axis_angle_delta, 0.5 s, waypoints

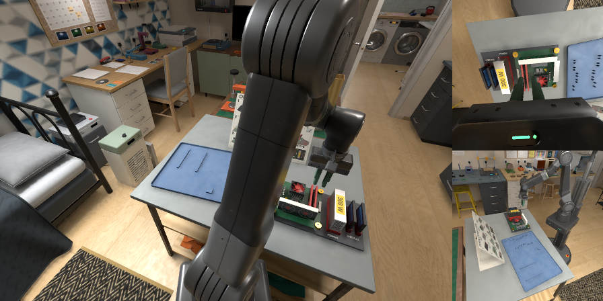R 346 -323 230, -1 0 -100, 42 91 -1, 16. Base. Camera -85 -3 744, 76 -2 -65, -3 -100 0

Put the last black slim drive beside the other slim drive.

position: 0.1 0.8 0.2; rotation: 0.82 -0.57 -0.02 0.4
base: 0.0 0.0 0.0
